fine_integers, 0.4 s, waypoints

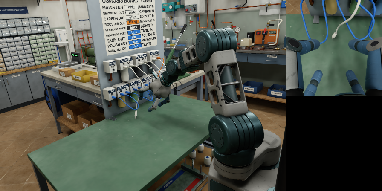R 587 -27 137, 67 -2 -74, -54 -70 -47, 90, tips 0 -55 158, 54 0 158, 0 54 158, -54 0 158. Base. Camera -109 712 538, 67 -66 -34, -72 -69 -8
58722,-2709,13740,-24965,10603,-9674,8960,0,-5454,15759,5415,0,15751,0,5405,15751,-5417,0,15774,0,0,0

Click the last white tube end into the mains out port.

58037,-3009,13218,-27464,5441,-10406,5501,0,-3450,15770,3556,0,15765,0,3547,15765,-3459,0,15788,7,-1,2
